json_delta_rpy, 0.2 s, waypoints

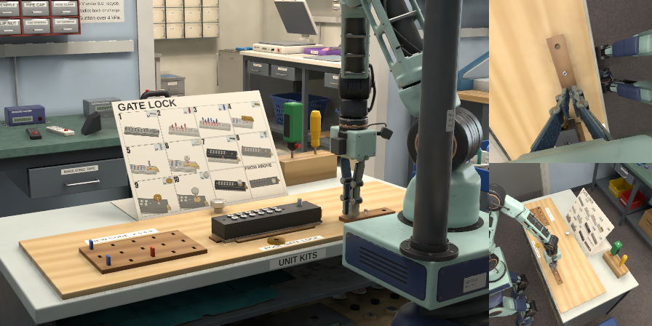R 379 -80 926, -1 0 -100, -100 0 1, 8. Base. Camera -841 912 1395, 84 -49 -23, -50 -86 0

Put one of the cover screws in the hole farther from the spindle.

{"arm": {"position": {"x": 0.0, "y": 0.0, "z": 10.0}, "rotation": {"roll": 0.0, "pitch": -0.5, "yaw": -0.1}, "grip": 0.00}, "base": {"forward": -0.1, "left": 0.6, "turn_left": 0.0}}
